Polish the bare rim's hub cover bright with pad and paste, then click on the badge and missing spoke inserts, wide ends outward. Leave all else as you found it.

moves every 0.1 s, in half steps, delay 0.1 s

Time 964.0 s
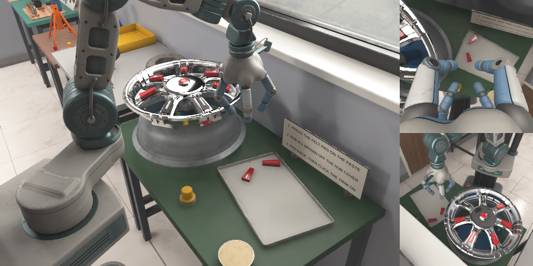C536 R523635455505600507499507400057t500462658i538500658m500538658r462500658e459542432

R513626490494482506500
R501624502492474502500
R492616510493470500500
R486592513493470500500
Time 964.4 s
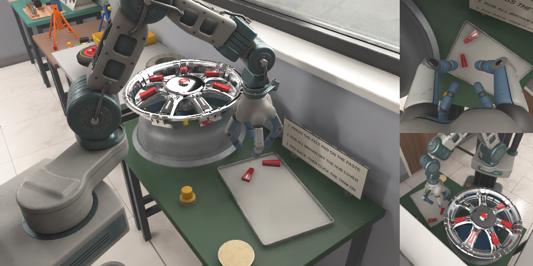C536 R525658453500600504510504401057t500462658i538500658m500538658r462500658e471548435

R486568513495474499500
R492536507496484498500
R497512502
hold
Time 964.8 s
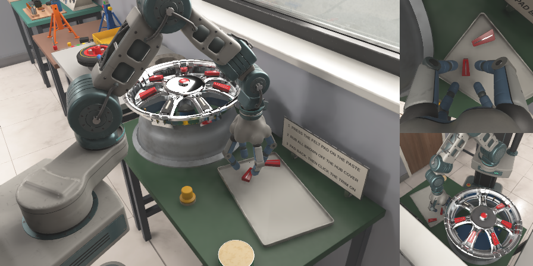C536 R523673454500600500528500404057t500462658i538500658m500538658r462500658e477555439

hold
hold
R501516502
R501532502
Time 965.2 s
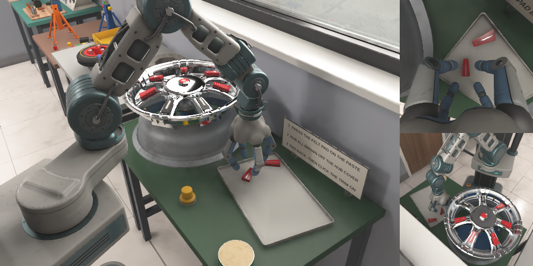C536 R523673454500600500528500404057t500462658i538500658m500538658r462500658e477554439

R501538502
R500532500
R498526501
R500520500
